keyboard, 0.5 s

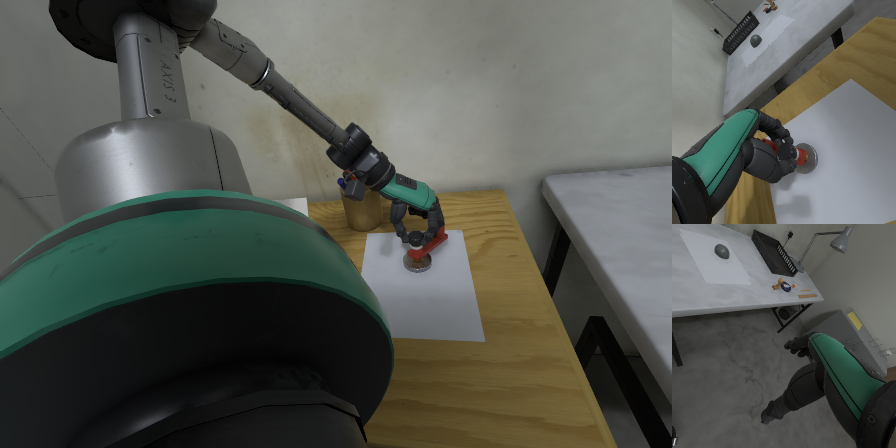R 420 197 -270, 0 100 0, 92 0 39, 96, tips 15 -12 123, 21 106 124, 4 106 125, -13 107 122, -28 104 102. L 79 407 469, 0 100 1, -98 0 17, 21, tips 15 -26 124, 24 -60 126, 6 -63 125, -10 -43 56, -22 -42 51. Base. Head 67 32. Camera 462, -12 59 80, 98 20 0

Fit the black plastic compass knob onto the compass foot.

L> a3 e52 x15
